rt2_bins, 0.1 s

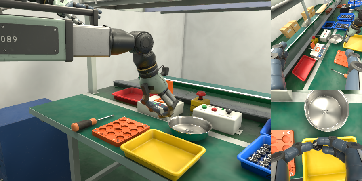R 608 -344 100, 36 -11 -93, 1 -99 12, 12, tips 0 -16 130, 12 8 129, -12 18 132. L 614 7 391, 55 -72 -41, -83 -45 -33, 126, tips 0 75 145, 12 -74 147, -12 -74 147. Camera 45 -719 371, 72 63 -28, 66 -75 1

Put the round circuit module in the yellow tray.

0 117 118 123 128 128 124 255 128 128 128 128 128 128 128 128 128 128 128 128 128 128 128 0 128 128 128 128 128 128 128 128 128
